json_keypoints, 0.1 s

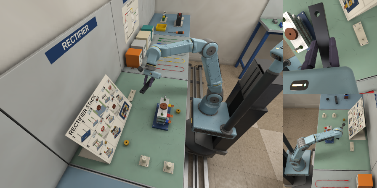R 563 214 1084, 16 53 -83, 96 -29 0, 27. Base. Camera 412 861 1684, 19 -66 -73, -97 -24 -3
{"arm": {"points": [542.9, 150.1, 1183.7, 540.0, 220.9, 1084.1, 585.3, 207.0, 1084.1]}, "base": [0.0, 0.0, 0.000]}

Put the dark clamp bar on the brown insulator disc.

{"arm": {"points": [499.9, 183.4, 1184.4, 503.8, 250.5, 1084.5, 523.8, 246.2, 1084.5]}, "base": [0.0, -0.1, 0.000]}
